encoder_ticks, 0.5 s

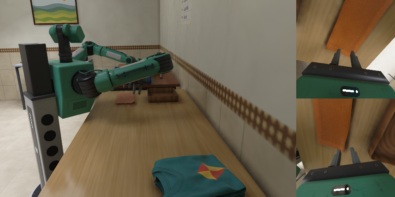R joints 107 33 -104 108 115 -80 -2, 499 -87 76, -19 9 -98, 93 -30 -21, 31. L joints 114 27 -116 95 119 -82 -49, 564 125 74, -20 4 -98, -94 29 20, 32. Torso joints 473. Base. Camera -428 -1305 497, 62 73 -29, 76 -65 -2
3270,2420,864,3273,3351,1140,2028,31,3347,2359,723,3133,3405,1116,1496,32,473,0,0,2048

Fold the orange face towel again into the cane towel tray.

3255,2375,888,3223,3308,1113,1808,34,3399,2424,703,3280,3394,1222,1784,37,474,0,0,2048
